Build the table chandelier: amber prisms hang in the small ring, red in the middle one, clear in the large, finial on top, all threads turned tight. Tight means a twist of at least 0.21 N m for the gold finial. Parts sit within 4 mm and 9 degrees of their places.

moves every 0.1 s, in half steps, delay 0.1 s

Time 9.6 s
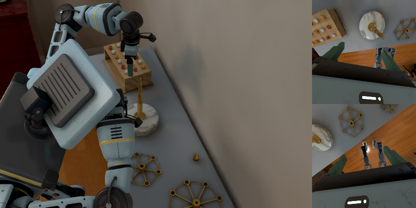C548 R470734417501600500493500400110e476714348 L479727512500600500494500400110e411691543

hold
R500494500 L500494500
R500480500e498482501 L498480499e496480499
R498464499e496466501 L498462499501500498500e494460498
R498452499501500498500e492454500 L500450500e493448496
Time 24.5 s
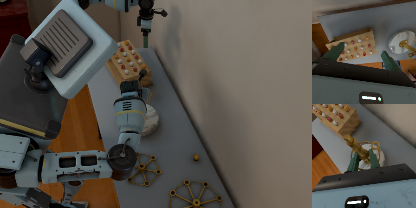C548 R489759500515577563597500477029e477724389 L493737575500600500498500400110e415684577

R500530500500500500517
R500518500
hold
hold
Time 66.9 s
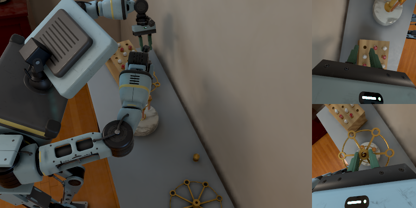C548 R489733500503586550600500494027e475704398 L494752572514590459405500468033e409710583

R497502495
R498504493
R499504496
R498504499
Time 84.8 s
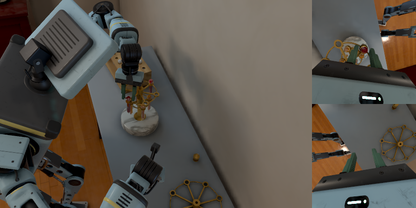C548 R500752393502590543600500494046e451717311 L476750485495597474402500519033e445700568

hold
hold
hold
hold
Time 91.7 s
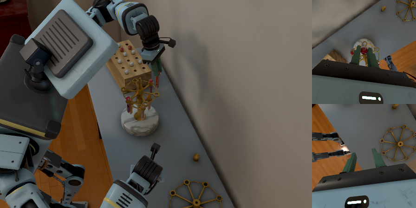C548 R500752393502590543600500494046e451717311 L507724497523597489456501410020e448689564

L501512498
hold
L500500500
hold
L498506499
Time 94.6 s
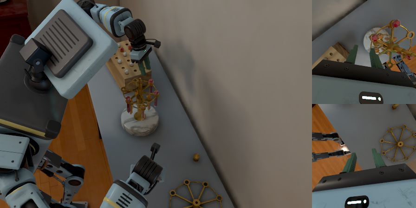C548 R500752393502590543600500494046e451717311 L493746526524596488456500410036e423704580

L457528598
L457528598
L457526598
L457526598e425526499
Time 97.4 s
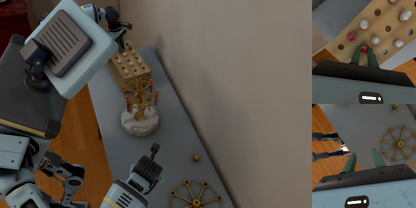C548 R500752393502590543600500494046e451717311 L460778603523597489456500410021e375723579

L500496500
L500474500
L500448500
L500422500e505486504
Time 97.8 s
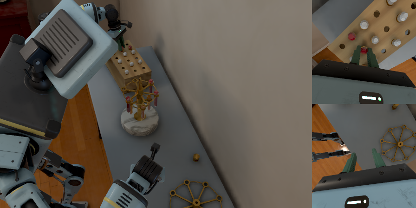C548 R500752393502590543600500494046e451717311 L460774603523597489456500410020e375723579

L501404498
L503400490500502500500
L505406476500506500500
L507430448499518502500
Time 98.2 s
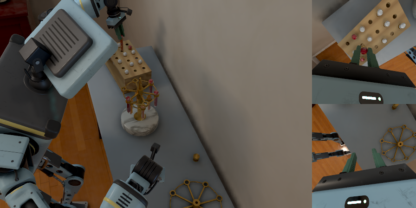C548 R500752393502590543600500494046e451717311 L460753601524597489455501411020e377721580

L509454421499532502500
L511468405500536500500e510494503
L510472401498538499500e513492504
L512474397498538499500e519490506
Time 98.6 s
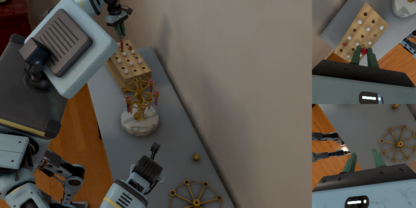C548 R500752393502590543600500494046e451717311 L461744587520597485438501421020e380720581

L512474397498538499500
L512472397498538499500
L512472397498538499500
L511474399499538502500
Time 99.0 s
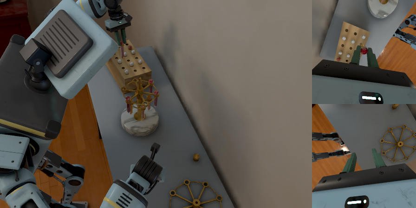C548 R500752393502590543600500494046e451717311 L463738564515597479418501442020e385718582

L512472397499538502500
L512472397498538499500
L511472399498538499500
L511472399498538499500
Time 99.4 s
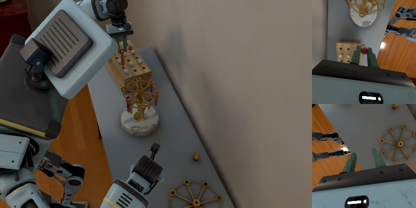C548 R500752393502590543600500494046e451717311 L466731539507597476404500472020e398713583

L511472399498538499500
L510474401498536499500
L510474401498536499500e585458479
L508480409500536500500e585464473
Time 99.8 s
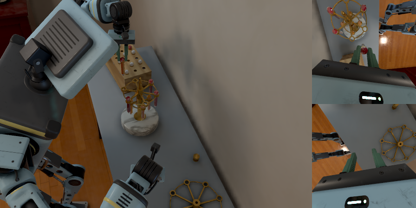C548 R500752393502590543600500494046e451717311 L468725519501597474400500497020e415704581

L508490423499532502500
L504506451498518499500
L502520478498506499500
L500516494
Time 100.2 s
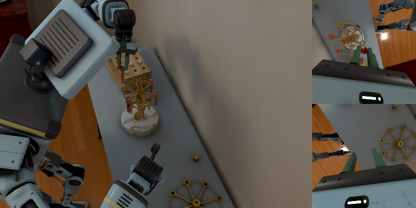C548 R500752393502590543600500494046e451717311 L469724502495597475402500519020e430697576

L500506500
hold
hold
hold
hold
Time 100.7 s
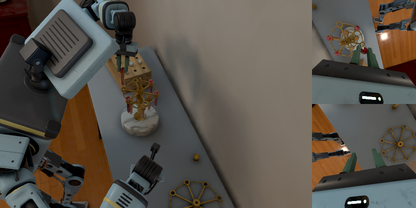C548 R500752393502590543600500494046e451717311 L469726502495597475402500520020e430698576

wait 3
L501514502
L501530502
L502546501
L502562501
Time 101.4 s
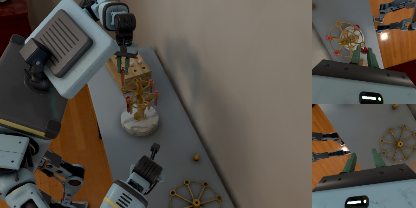C548 R500752393502590543600500494046e451717311 L469728502495597475402500519020e429699577

L499576502
L499582502
L500568500
L500544500500500500513
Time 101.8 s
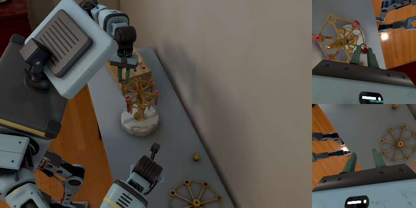C548 R500752393502590543600500494046e451717311 L469745502495596474402500520020e427703578

L500522500
hold
hold
hold
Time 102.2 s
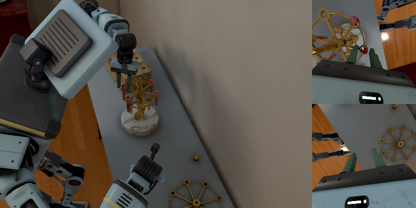C548 R500752393502590543600500494046e451717311 L469751502495596474402500520033e426705578

hold
hold
L498478506501498498503
L499462516500494500500
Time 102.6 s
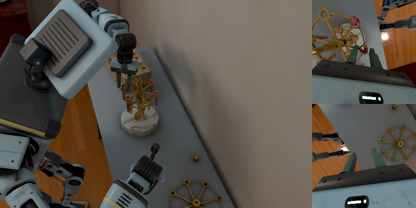C548 R500752393502590543600500494046e451717311 L469751502495597474402500519033e426705578

L500478544500484500500
L501504575500474500500
L501518596500466500500
L501522602502464501500
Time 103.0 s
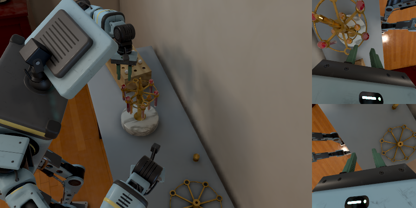C548 R500752393502590543600500494046e451717311 L470748515499596474400500505036e417706581

L501522604502464501500
L501522604500462500500
L500522606500462500500
L500522606502462501500e442512500
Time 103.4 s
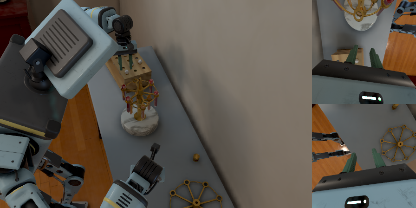C548 R500752393502590543600500494046e451717311 L470752538506596474403500476036e399713583

L501522604502462501500e449508495
L500522606502464501500
L501520604502464501500
L500522606500462500500
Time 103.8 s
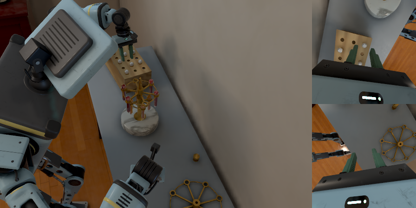C548 R500752393502590543600500494046e451717311 L470757561513597477414500449036e388717583

L500522606500462500500
L500520606502464501500e490498499
L500520606502464499500e500496500
L501522604502462499500e504498501
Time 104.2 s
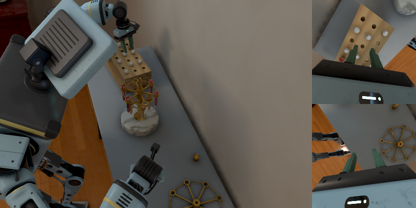C548 R500752393502590543600500494046e451717311 L470761582518597481429499429036e384718582

L502520601502462501500e512498501
L500522592502468501500e520500504
L502526563501478498500e516504503
L501530532501488498500e504510499
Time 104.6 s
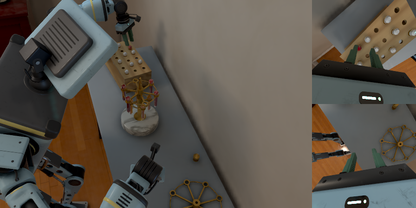C548 R500752393502590543600500494046e451717311 L470767606523597488453500412036e386717582

L501518511
hold
hold
hold
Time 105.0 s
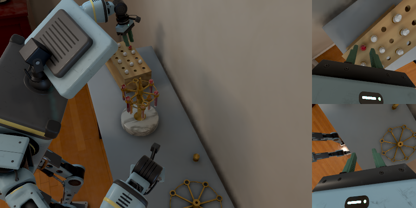C548 R500752393502590543600500494046e451717311 L470770609524596488456500410036e387719582

hold
hold
L502516501
L502532501
L502534501
